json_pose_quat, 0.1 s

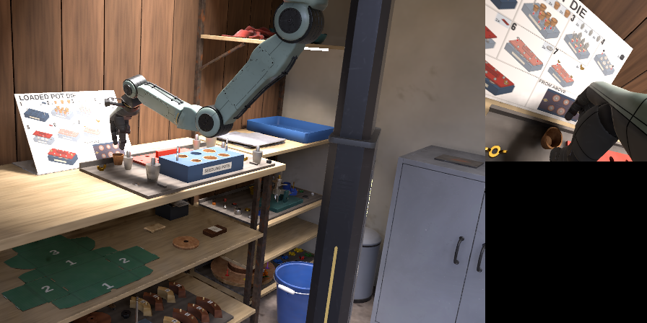R 765 -176 98, -1 0 -100, 77 -63 0, 37, tips 19 17 149, 20 94 150, 8 52 89, -13 48 79. Base. Camera -223 1355 528, 29 -92 -25, -94 -32 8
{"arm": {"position": [0.765, -0.176, 0.098], "rotation": [0.001, -0.904, -0.428, 0.003], "gripper": 0.037, "thumb": [0.019, 0.017, 0.149], "index": [0.020, 0.094, 0.150], "middle": [0.008, 0.052, 0.089], "ring": [-0.013, 0.048, 0.079]}, "base": [0.000, 0.000, 0.000]}

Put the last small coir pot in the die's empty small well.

{"arm": {"position": [0.766, -0.177, 0.078], "gripper": 0.035, "thumb": [0.019, 0.018, 0.149], "index": [0.020, 0.093, 0.150], "middle": [0.008, 0.052, 0.090], "ring": [-0.013, 0.048, 0.080]}, "base": [0.000, 0.000, -0.001]}
